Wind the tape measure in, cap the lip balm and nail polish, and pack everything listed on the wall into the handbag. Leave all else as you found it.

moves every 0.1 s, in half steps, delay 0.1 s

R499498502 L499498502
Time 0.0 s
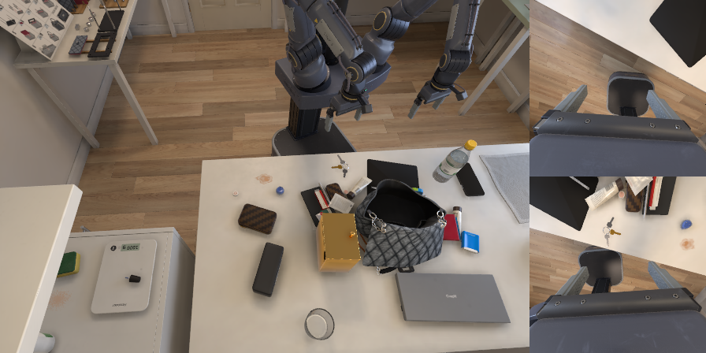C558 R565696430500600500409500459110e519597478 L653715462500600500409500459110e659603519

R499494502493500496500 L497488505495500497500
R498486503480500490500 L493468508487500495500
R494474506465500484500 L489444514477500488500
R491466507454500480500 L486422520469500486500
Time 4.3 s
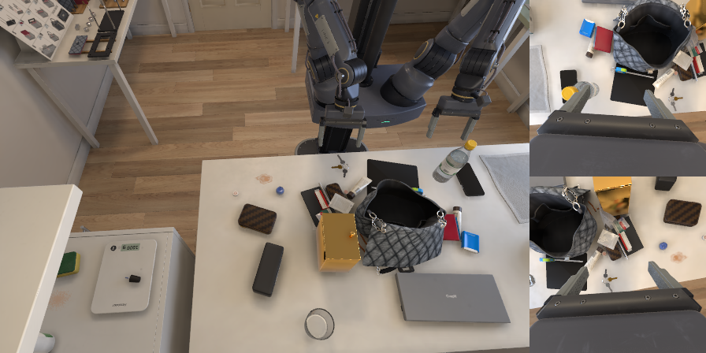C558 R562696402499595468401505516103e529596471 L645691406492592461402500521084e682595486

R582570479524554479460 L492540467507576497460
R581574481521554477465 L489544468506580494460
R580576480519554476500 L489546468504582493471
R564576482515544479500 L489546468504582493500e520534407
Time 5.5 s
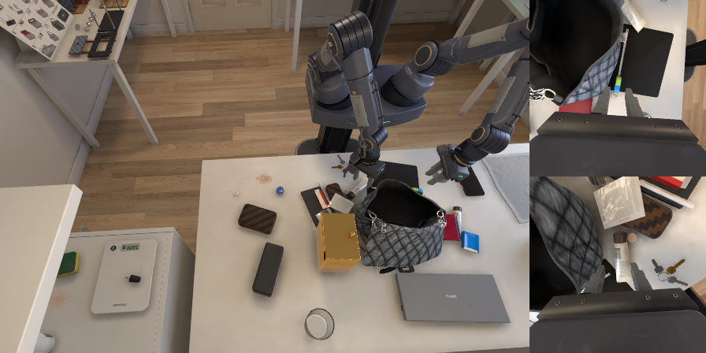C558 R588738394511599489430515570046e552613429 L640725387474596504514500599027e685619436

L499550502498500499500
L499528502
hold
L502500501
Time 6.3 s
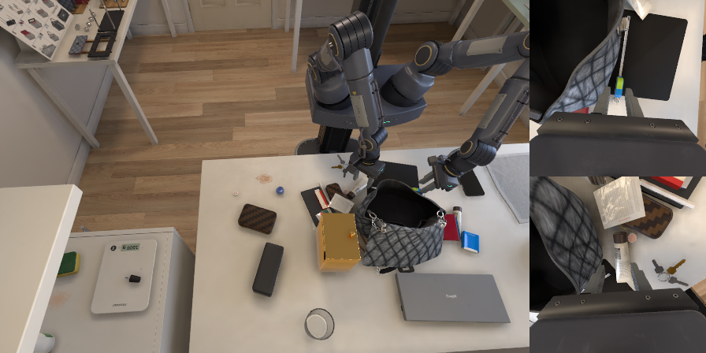C558 R588738394511599489430516570046e553613429 L640734387474597504514500599027e685623432

R496546502501500498500 L501548505500504500500
R497546505 L500546504497504501500
R497538505 L500538504
R500530504500500500479 L501530503500502500483
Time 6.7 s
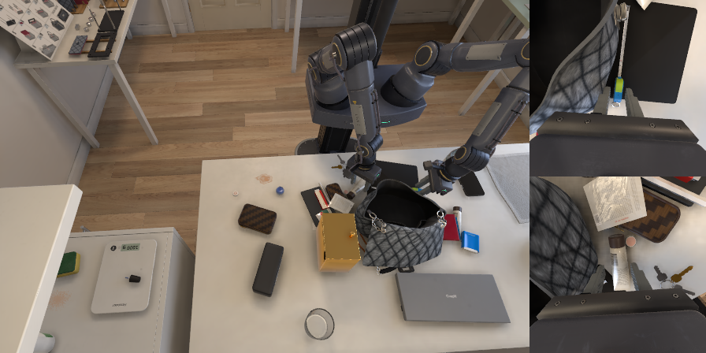C558 R588747395512599489430516570046e557619423 L640744388474597504517500598027e685629428

R500516500 L499516502
L499506502
L499500502
hold
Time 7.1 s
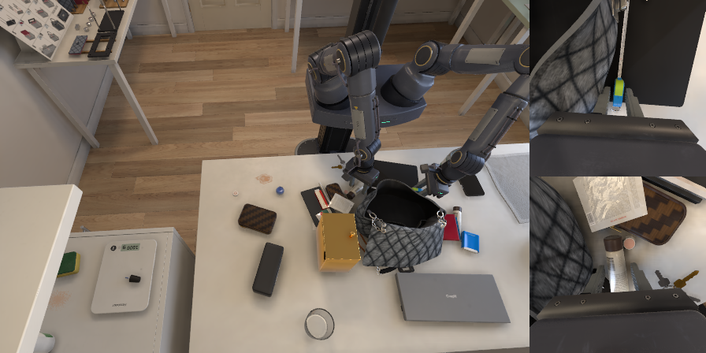C558 R587750395511599490430515570043e558620422 L640747388474597505518500598021e685630426

hold
R499500502
L499498502500500500495
hold
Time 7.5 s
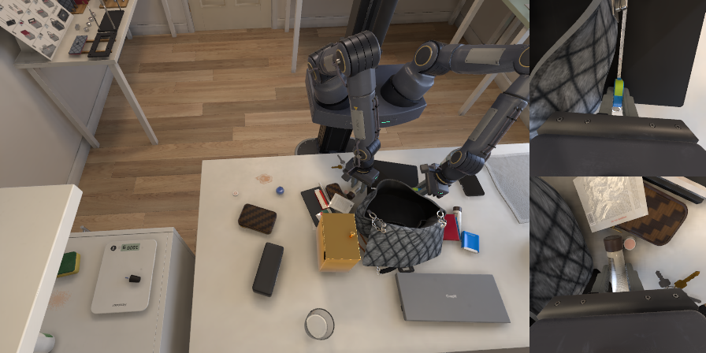C558 R588750395512599489430516570029e558620422 L640747388474597505518500598014e685630426

R499500502500500500495
hold
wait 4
R499472502
R501442503
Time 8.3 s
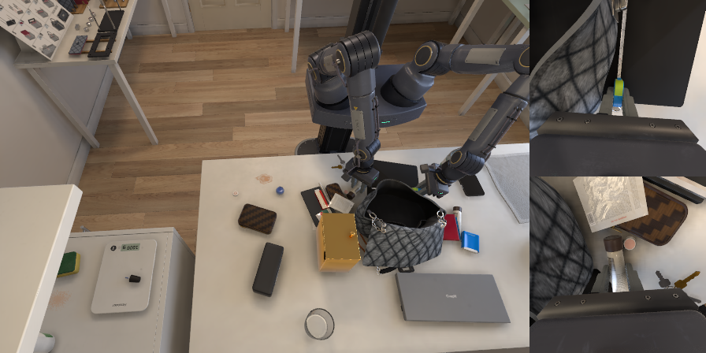C558 R588749395511599490430515570028e557619423 L640747388474597505518500598014e685630426

R504408512
R511398528e460440567
R529434561e497452559
R544488594e548470540
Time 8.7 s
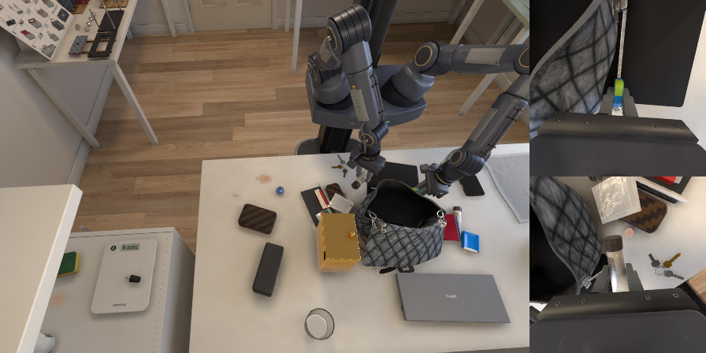C558 R590731401512599489431516570028e552608436 L640747388474597505518500598014e685630426

R547530600e589488523
R540548589e607504512
R525562557e604526494
R510564522e585540478
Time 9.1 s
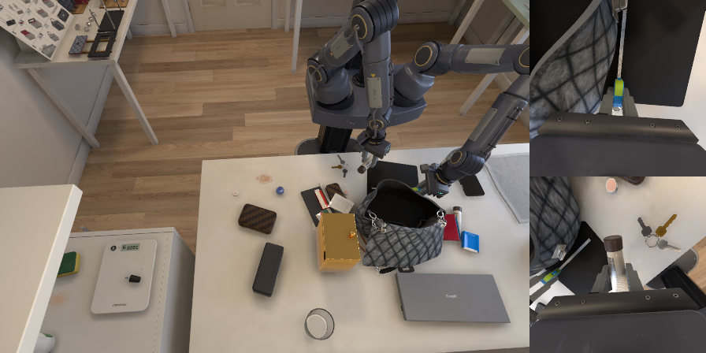C558 R599741418511599489430515570028e573608438 L640747388474597505518500598014e685630426

R501556505e562540474
R499542502498500499515e545534480
R497520501
R499506502
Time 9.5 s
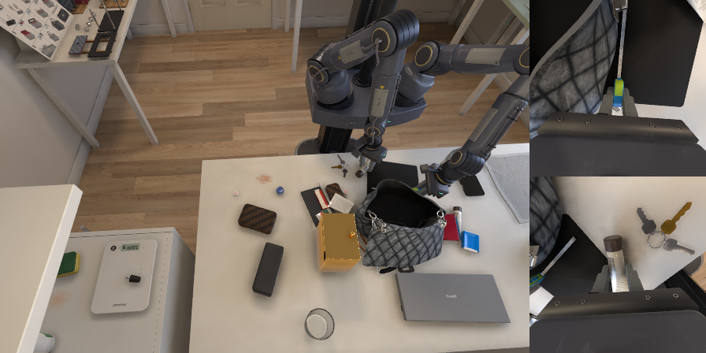C558 R599750418512599489430516570028e583615434 L640747388474597505518500598014e685630426

hold
hold
hold
R499494502
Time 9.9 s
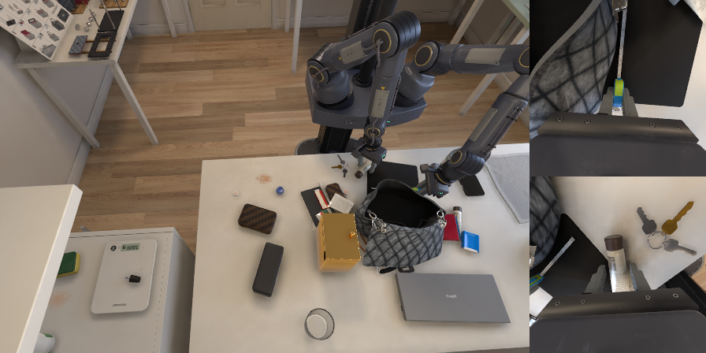C558 R599750418512599489430516570043e583615434 L640747388474597505518500598014e685630426

R499470502
R497442501499498502468
R496410500495484504500
R493390496490464508500e388438552 L499494502
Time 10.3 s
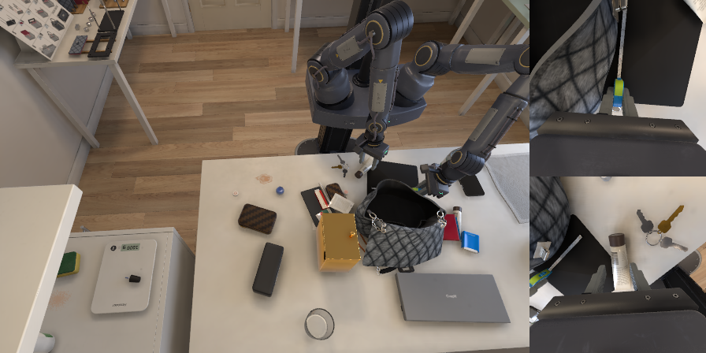C558 R599739418511599488427516567043e572607440 L640747388474597505518500598014e685630426

R489386491485442514500 L499474502
R487396487478426517500 L500448500
R487402487475418515500 L500416500
R487402487472418511500 L498394503
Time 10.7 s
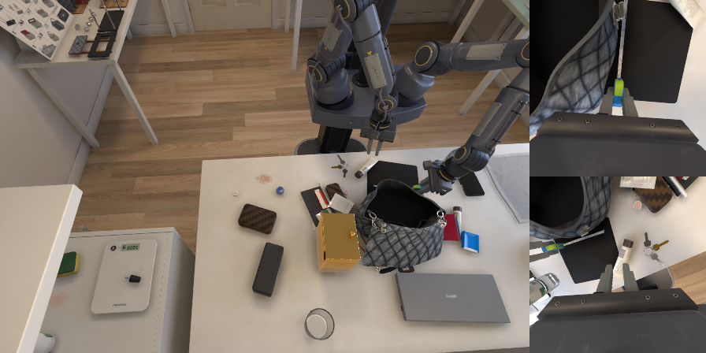C558 R597717416509597479403514522011e551597453 L640738388474597505518500598014e685625431

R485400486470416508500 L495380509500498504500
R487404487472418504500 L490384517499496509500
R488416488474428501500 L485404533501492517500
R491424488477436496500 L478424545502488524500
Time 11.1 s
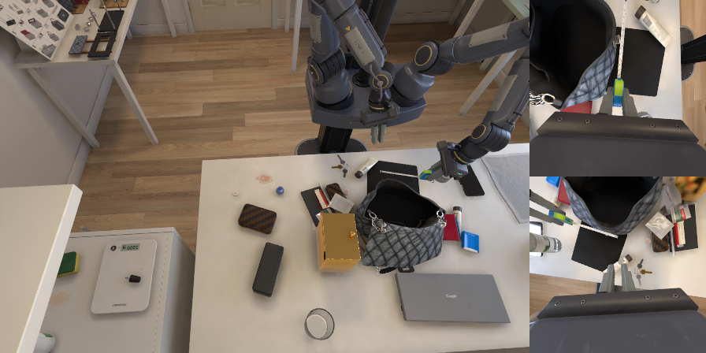C558 R594696413522592467407509464011e532595470 L638714392468595503515501599014e688613445

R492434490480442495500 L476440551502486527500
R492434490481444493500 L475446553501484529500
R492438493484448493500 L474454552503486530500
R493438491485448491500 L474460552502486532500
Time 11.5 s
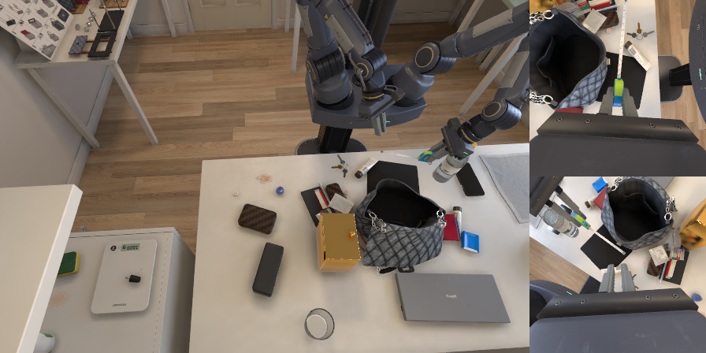C558 R592683411539586467429506430011e525596483 L633703402450586500503502600014e693608459

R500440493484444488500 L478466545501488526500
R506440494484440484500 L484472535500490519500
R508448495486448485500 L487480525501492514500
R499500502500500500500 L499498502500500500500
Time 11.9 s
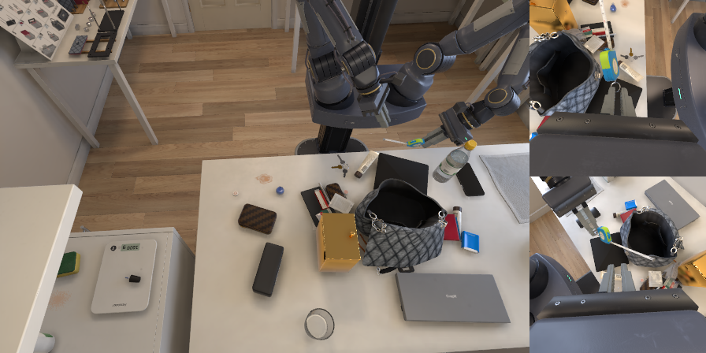C558 R592671409558578477461502408011e525596487 L630697410437578496495501600009e695605468

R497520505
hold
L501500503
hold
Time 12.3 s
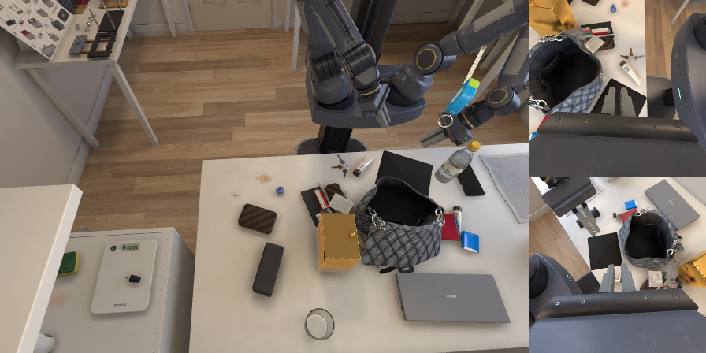C558 R592674409554580475453503412011e525596487 L630697409439579497497501600009e695605467

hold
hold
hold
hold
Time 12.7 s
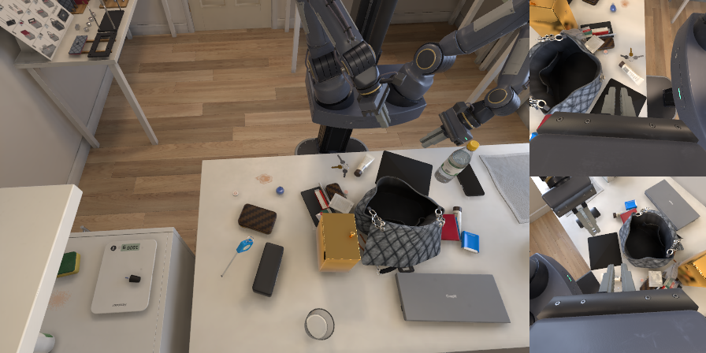C558 R592674409554580475453503412011e525596487 L630698409439579497497501600009e695605467

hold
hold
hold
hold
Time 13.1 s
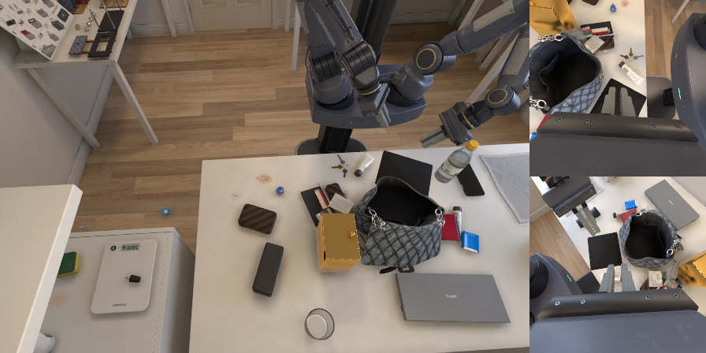C558 R592674409554580475453503412011e525596487 L630698409439579497497501600009e695605467

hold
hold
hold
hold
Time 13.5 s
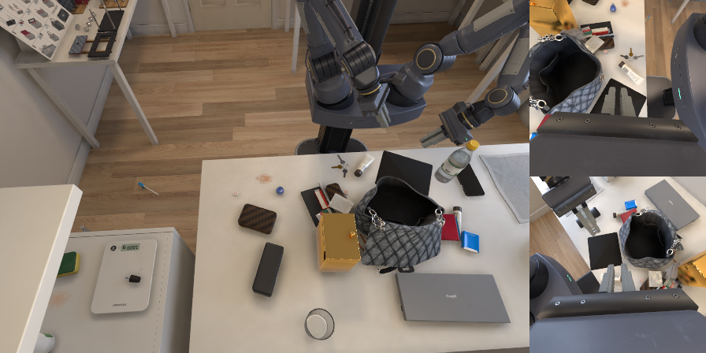C558 R592674409554580475453503412011e525596487 L630698409439579497497501600009e695605467

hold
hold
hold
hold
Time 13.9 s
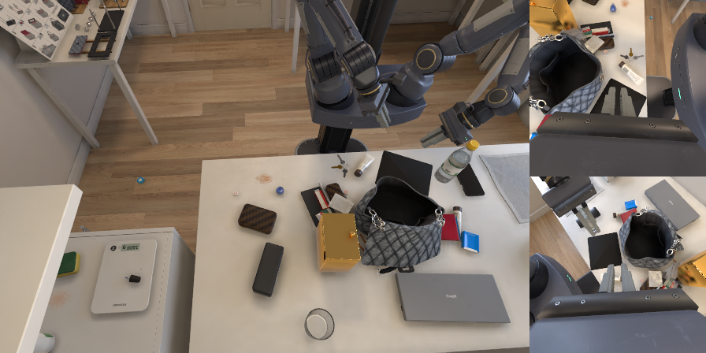C558 R592674409554580475453503412011e525596487 L630698409439579497497501600009e695605467

R478504510501512503500 L491500495500488496540
R453510516503526507500 L482500487503472490540
R422518526505542508500 L470500480507454484540
R404522531506552510500 L464502474508442479540
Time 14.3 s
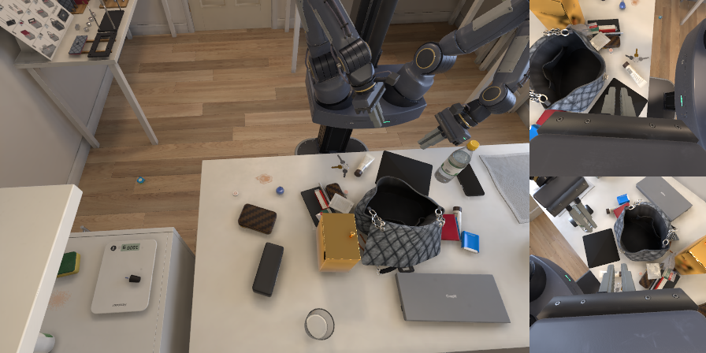C558 R583676412546583468439503421011e524597496 L627698406446583489478499598017e691603467

R401524534507556511500 L462502470508438479540
R403522533508554510500 L462502470510436480528
R404522531511554509500 L462502470514434480500
R402524532511554509500 L458502468518430481500
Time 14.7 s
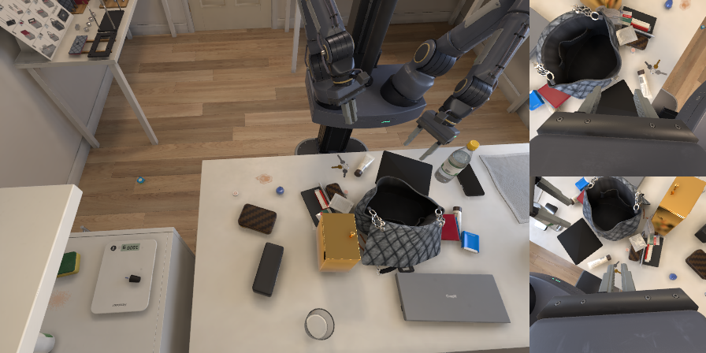C558 R563681419525587459413502451011e527600513 L619699400468591476438499578059e676598463

R415520529509548508500 L458502468519430483500
R436514522508536507500 L459502471518434485500
R461508514504522505500 L467500478516444489500
R484504507 L477500484511462493500
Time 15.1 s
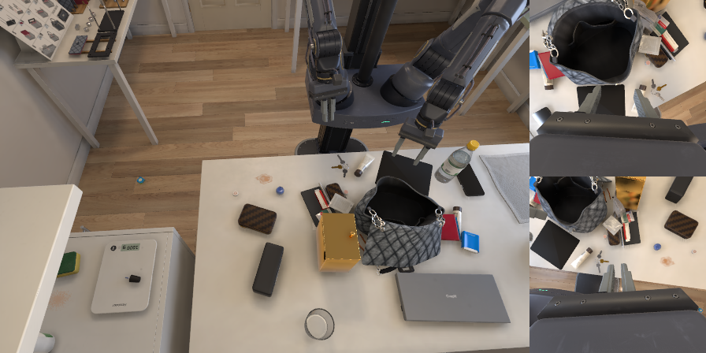C558 R549684424510590458403500477011e533600520 L611699393489597478409500542059e658598456

L486500492508476495500
hold
hold
hold
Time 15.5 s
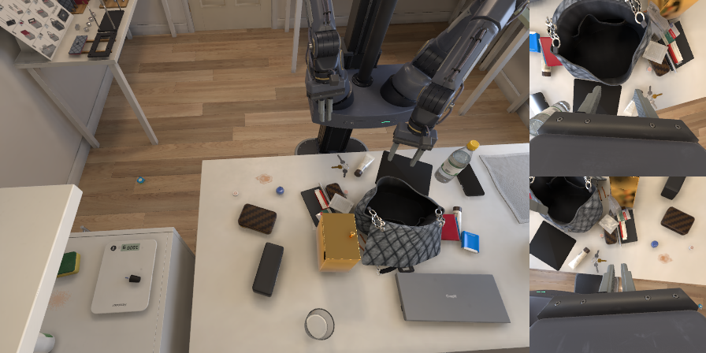C558 R548685424510590458403500477011e534600520 L609699392494598480405501532059e654599455

R502498501500502500500
hold
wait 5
R502498504
hold
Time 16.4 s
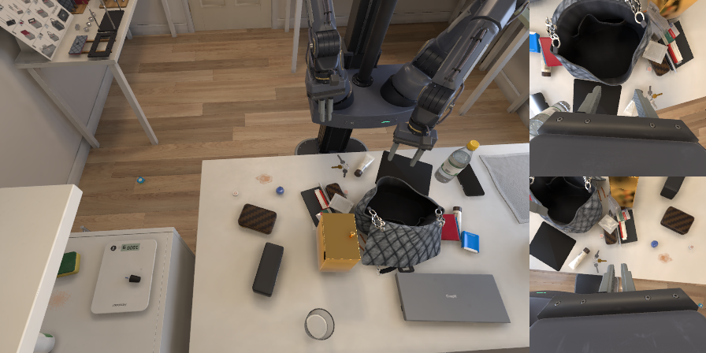C558 R548684424509590458402500478011e534600520 L609700392494598480406500533059e654599455

hold
R502500501
hold
B500499497
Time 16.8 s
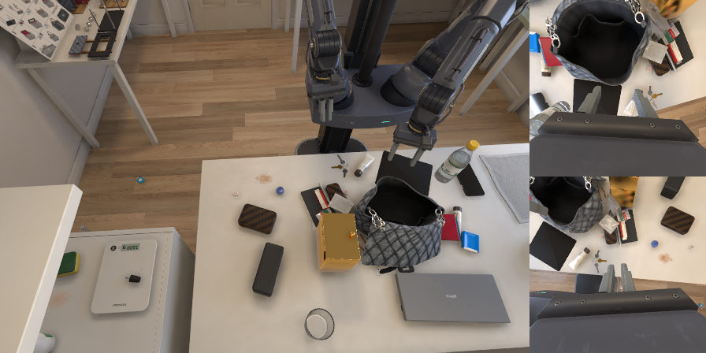C558 R549684424509590458402500478011e534600520 L609700392494598480406500533059e654599455

B500498491
B500497483
B500495476
B500493470
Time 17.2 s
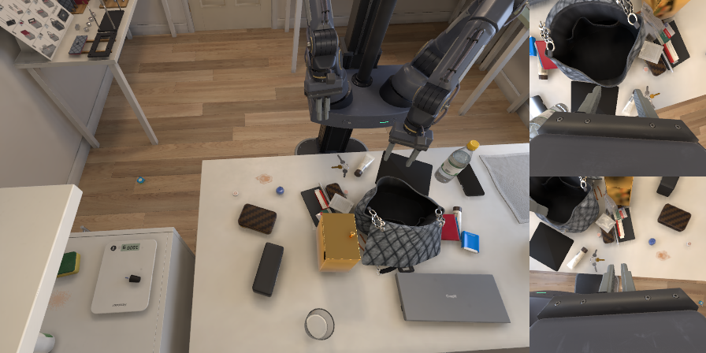C558 R544684426507590458402500482011e533600523 L603700392493598481407500537059e650599452

B500491464
B500491457
B500490452
B500488446
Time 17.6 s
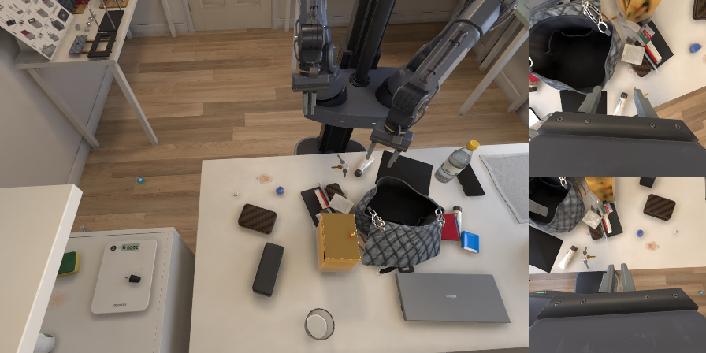C558 R531685434502590457400500494011e532600531 L586700393490598482412500548059e640599447

B500486440
B500486436
B500485430
B500484426
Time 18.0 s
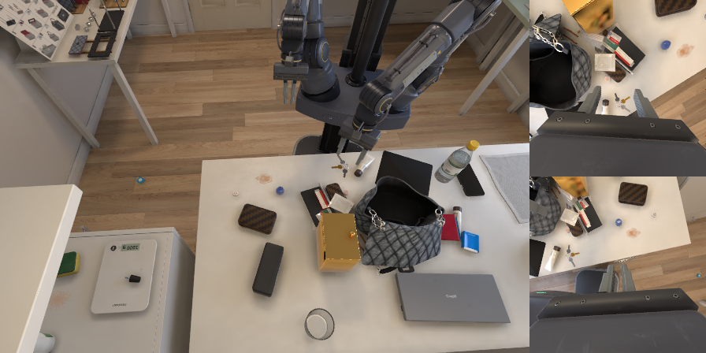C558 R514684448495590458401500513011e533600543 L559700398487598484422500563059e623599441

B500483423
B500482420
B500482419
B499481416
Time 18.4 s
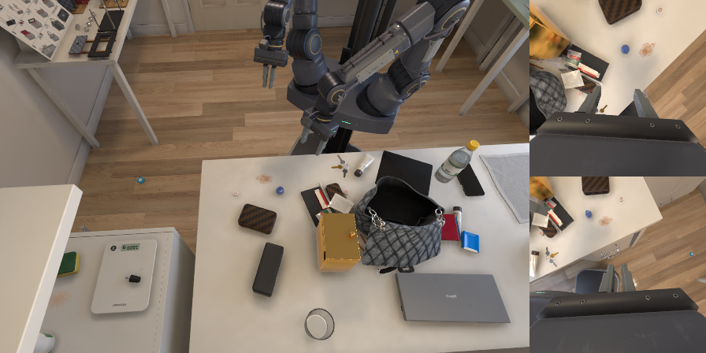C558 R496685471485590460406500535011e536600559 L529700411484598487439500579059e601599438

B499481414
B499481413
B500481413
B500480411
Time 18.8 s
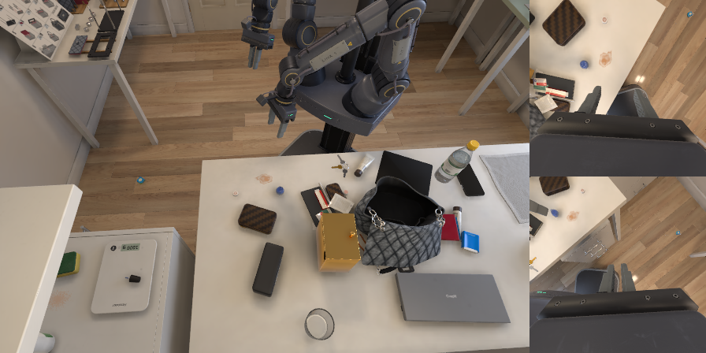C558 R483684499475590465418500558011e544600574 L500700433481598492461500592059e576599441

B500481413
B499481414
B499482416
B499482417
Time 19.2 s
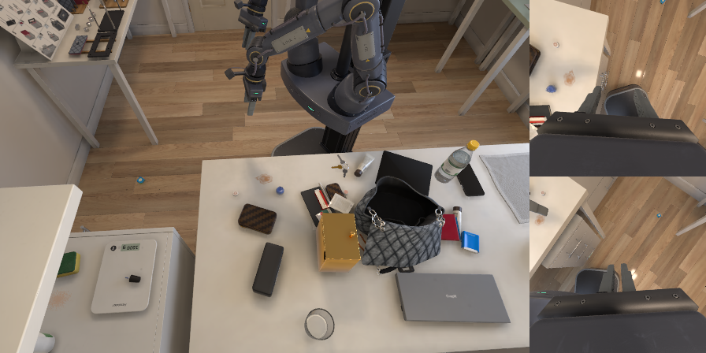C558 R478684529467590472435500576011e556600587 L477700461480598497485500599059e554599450

B500482419
B500483424
B500484427
B500485432
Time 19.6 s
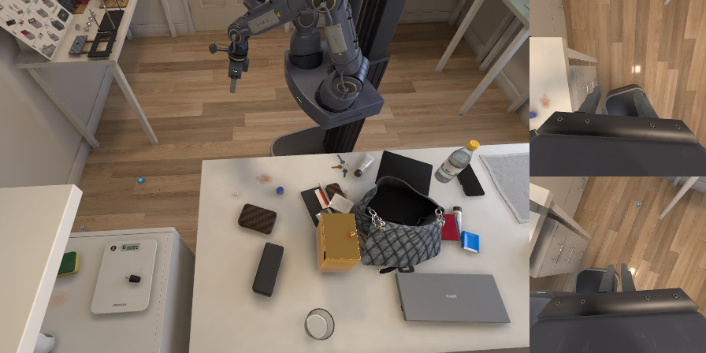C558 R479685557462590480454500589011e568600596 L464700491479598501508500600059e536599463

B500486436
B500487440
B500488447
B500489451
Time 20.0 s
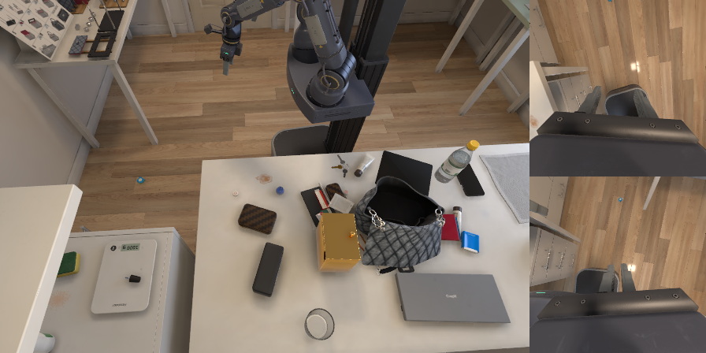C558 R485684578459590487470500596011e579600600 L458700515480598505525500597059e524599476

B500490458
B500492465
B500494471
B500495477
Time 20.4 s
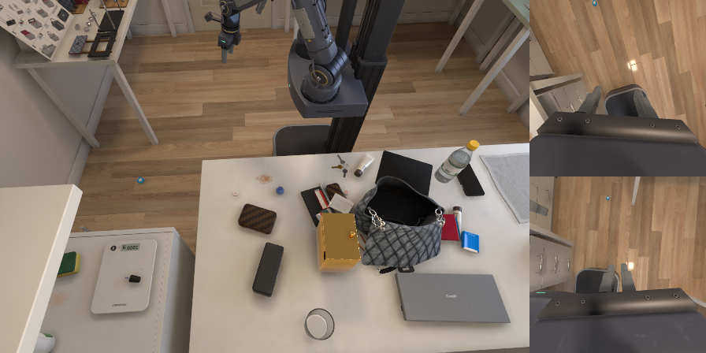C558 R491685590458590492481500598011e587600602 L457700531481598507536501593059e518599484

B500496484
B500498492
B502500497
B506501500
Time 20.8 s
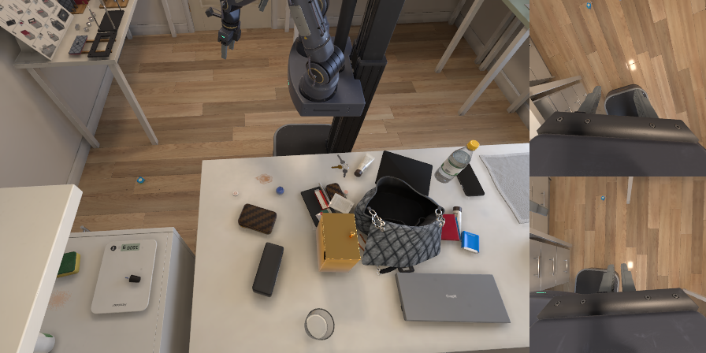C558 R492684594458590493484500599011e589600602 L457699536481598508539501592059e516599487

B512501500
B519501500
B526501500
B533502500
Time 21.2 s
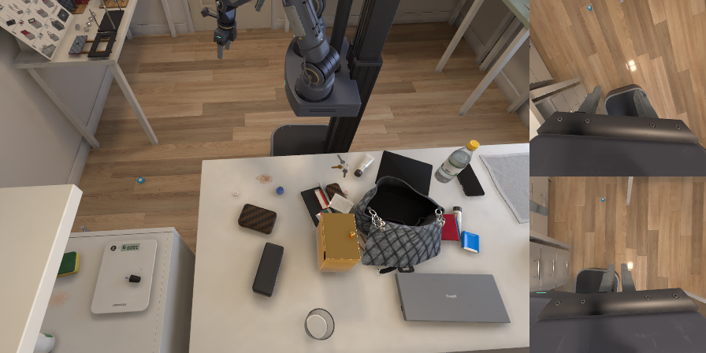C558 R485684593458590493484500599011e581600602 L450699535481598508539500592059e509599486

B539502500
B545502500
B550502500
B555503500
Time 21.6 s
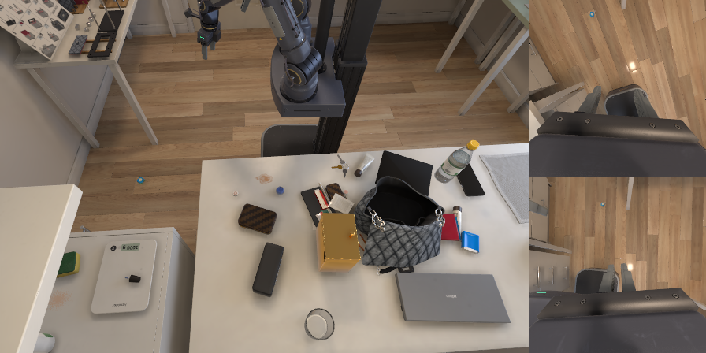C558 R467684593458590493484500599011e563600601 L431699534481598508539500592059e490599486

B559503500
B563503500
B567504500
B571504500
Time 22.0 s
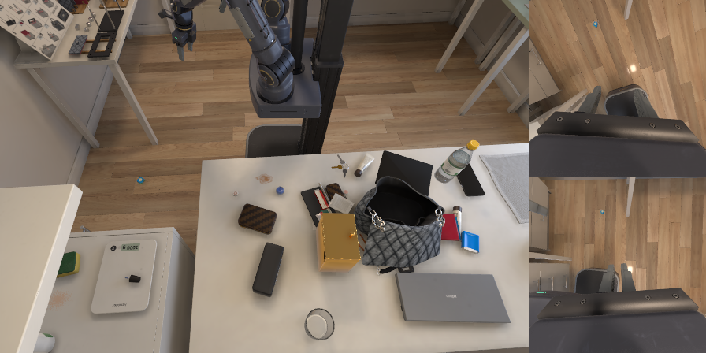C558 R440684592458590493484500599011e537600600 L405699533481598508539500592059e464599485

B573504500
B573504500
B575504500
B574504500
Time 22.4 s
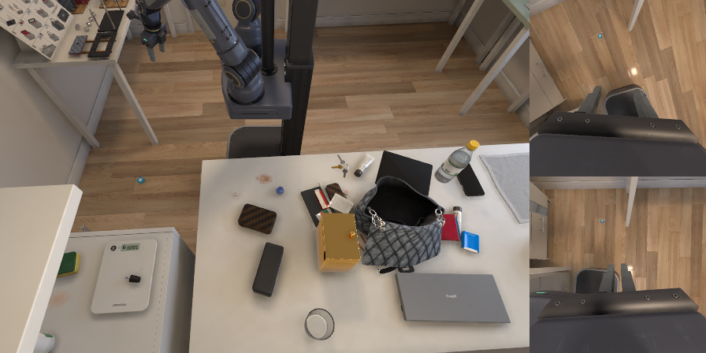C558 R409685590458590493484500599011e505600599 L373700532481598508539500592059e433599483

B575504500
B575504500
B572503500
B569503500
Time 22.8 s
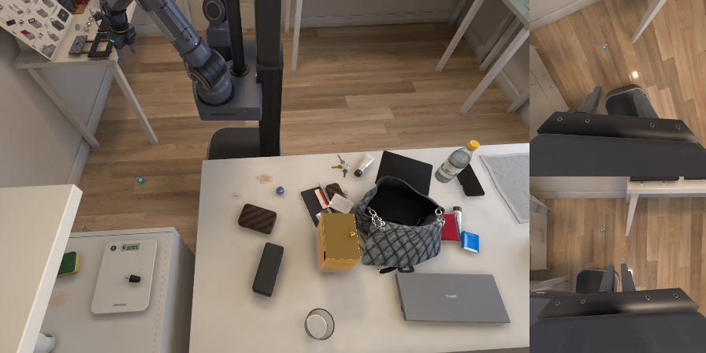C558 R377685589458591493484500599011e474600598 L342700531481598508539500592059e402599482

B566503500
L503498499 B563504500
B558503500
B554503500
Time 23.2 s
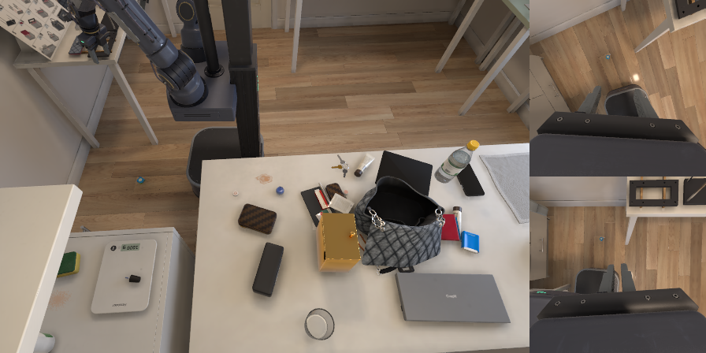C558 R351685588458590493484500599011e448600596 L315700529481598508539500592059e375599481

B550502500
B544502500
B538502500
B531502500
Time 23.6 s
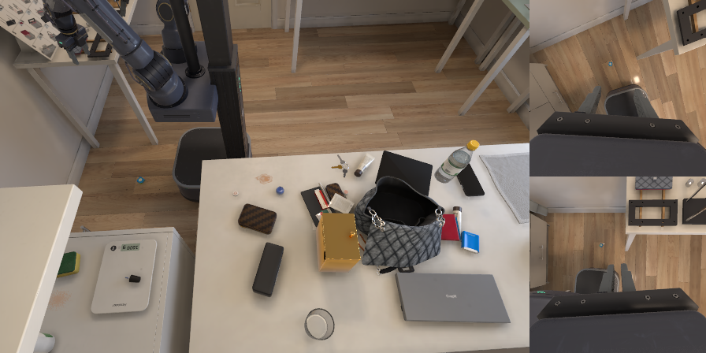C558 R332685587458591493484500599011e429600596 L296700529481598508539500592059e356599480

B525502500
B518501500
B511500500
hold
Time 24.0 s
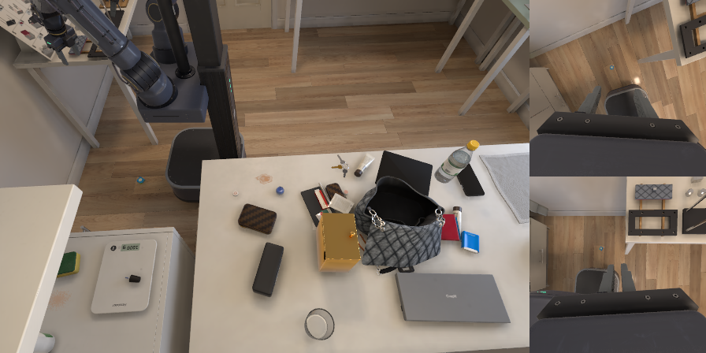C558 R324685586458590493484500599011e421600595 L288700528481598508539500592059e348599480

hold
R503498499
hold
hold
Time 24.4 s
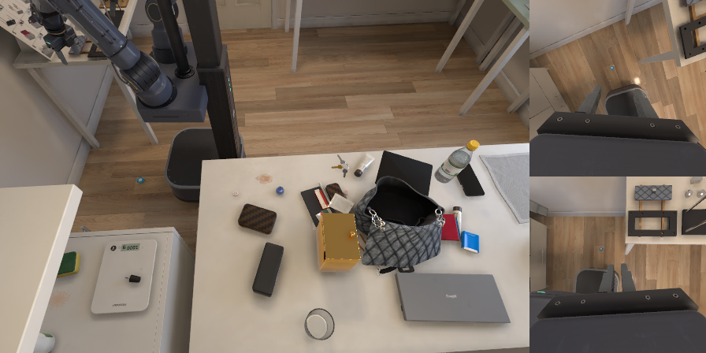C558 R324684587458590493484500599011e420600595 L288699528481598508539500592059e348599480

hold
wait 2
R503502499 L501502498
R501508498e500510500 L501508498e500510500
R501516498e500520500 L503516499e500518500
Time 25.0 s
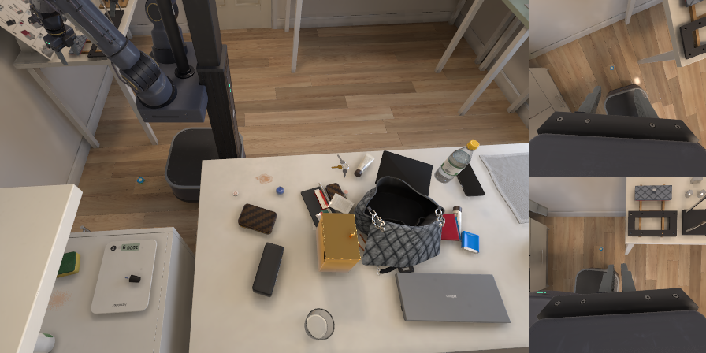C558 R324685587458590493484500599011e420601595 L288700528481598508539500592059e347600480

R503524499e502528501 L503524499e501526498
R503528499e502532501 L503528499e500530500
R503536499e501538498 L501536498e500538500
R501540498e498542499 L501540498e500542500
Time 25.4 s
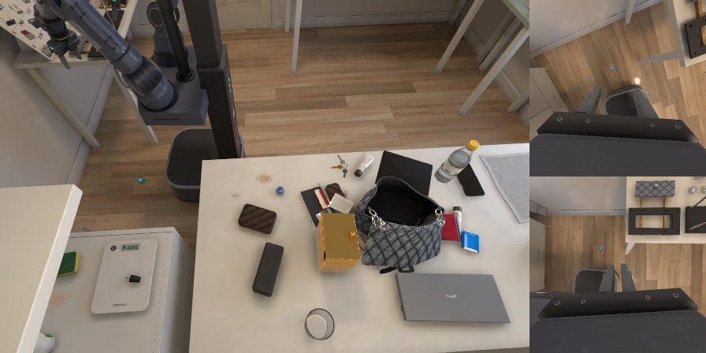C558 R324692587458590493484500599011e420607595 L288707528481598508539500592059e348606480

R501546498e497542501 L501546498e499544502
R501552498e495540501 L503552499e495546504
R503550499e496540500 L502550501e496544502
R503544499e500542500 L501542498e499542502
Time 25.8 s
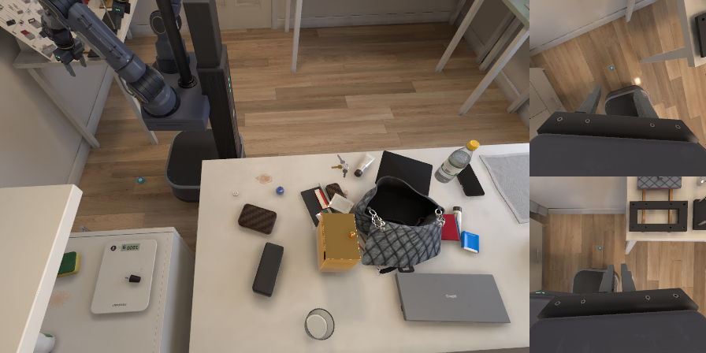C558 R324702587458590493484500599011e419616596 L288717528481598508539500592059e347616480

R503540499e502544501 L501538498e501542498
R503542499e500542500 L503540499e500542500
R501540498e500542500 L503542499e500542500
R501540498e500542500 L500540500e500542500
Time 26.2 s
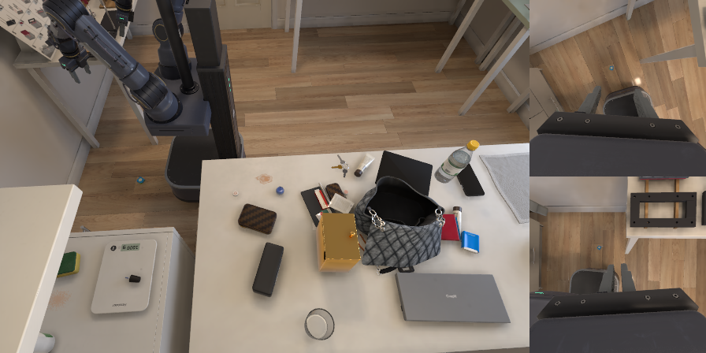C558 R324711587458590493484500599011e419625596 L288726528481598508539500592059e347624480

R501542498e500544500 L501542498e500544500
R502540501e501544498 L501540498e501542498
R502540501e500542500 L503540499e500542500
R503540499e500542500 L502540501e500542500
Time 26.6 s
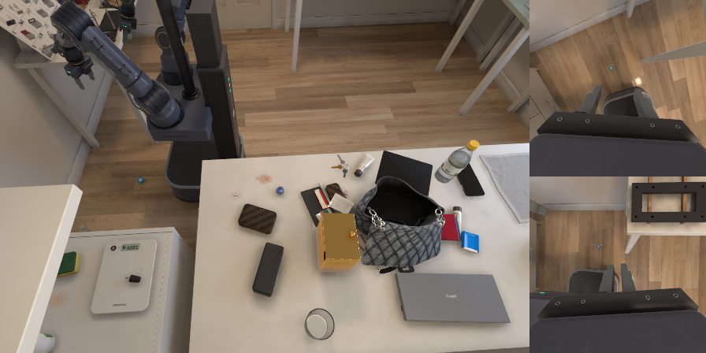C558 R324720587458590493484500599011e419634596 L288735528481598508539500592059e347633480

R501540498e500542500 L503540499e500542500
R501542498e500542500 L501542498e500542500
R501542498e500542500 L501542498e500542500
R503540499e502542501 L500540500e500542500
